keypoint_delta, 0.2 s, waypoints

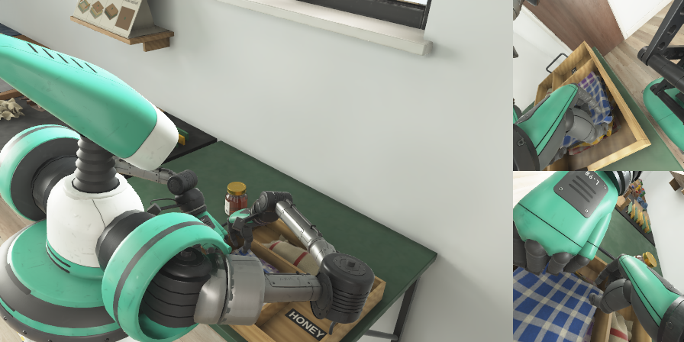R -7 828 970, 1 100 0, -69 0 73, 10, tips 15 29 124, 15 65 126, 6 43 74, -10 40 66, -21 40 59. L -90 826 887, 0 100 0, -71 0 70, 11, tips 15 -28 124, 15 -65 125, 6 -44 74, -10 -40 66, -21 -39 59. Base. Camera 888, 2 52 85, 100 -5 0

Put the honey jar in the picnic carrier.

R499496501503500496497500503t500499501i500499500m500500500r500500500l500499500 L499497501503500496497500503t500500500i500501500m500500500r500500500l501500500 B500500500
